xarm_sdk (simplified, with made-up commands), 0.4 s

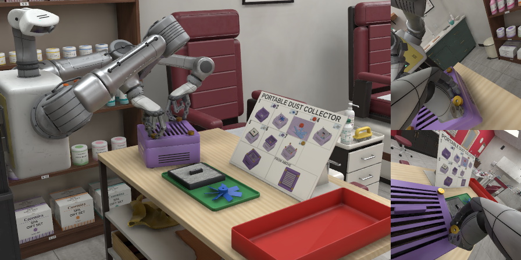R 478 15 133, 0 0 -100, 47 -88 0, 17, tips 16 34 134, 26 66 135, 6 68 135, -11 44 64. L 666 148 135, 0 -2 -100, 97 -24 1, 29, tips 15 -28 134, 26 -73 135, 6 -73 134, -11 -47 60. Base. Camera -277 -1427 669, 52 80 -31, 84 -55 -1
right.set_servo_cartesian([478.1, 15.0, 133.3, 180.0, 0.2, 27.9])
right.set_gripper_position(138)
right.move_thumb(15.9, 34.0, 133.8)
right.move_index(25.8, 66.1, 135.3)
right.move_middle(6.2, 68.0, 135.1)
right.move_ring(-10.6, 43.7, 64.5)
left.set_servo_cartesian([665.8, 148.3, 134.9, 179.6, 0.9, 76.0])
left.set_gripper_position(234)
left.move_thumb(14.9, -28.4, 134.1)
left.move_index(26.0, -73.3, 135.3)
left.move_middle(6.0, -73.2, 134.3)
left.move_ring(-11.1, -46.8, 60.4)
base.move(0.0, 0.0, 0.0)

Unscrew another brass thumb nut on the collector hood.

right.set_servo_cartesian([478.6, 14.3, 133.6, 180.1, -0.1, 80.0])
right.set_gripper_position(15)
right.move_thumb(16.9, 47.2, 129.6)
right.move_index(24.6, 60.0, 132.8)
right.move_middle(6.2, 61.9, 132.2)
right.move_ring(-10.6, 45.5, 60.6)
left.set_servo_cartesian([666.1, 147.9, 134.3, 180.0, -0.3, 23.5])
left.set_gripper_position(185)
left.move_thumb(15.9, -33.3, 134.1)
left.move_index(25.9, -68.6, 135.5)
left.move_middle(6.8, -70.2, 135.7)
left.move_ring(-11.0, -43.9, 71.2)
base.move(0.1, -0.1, 0.0)
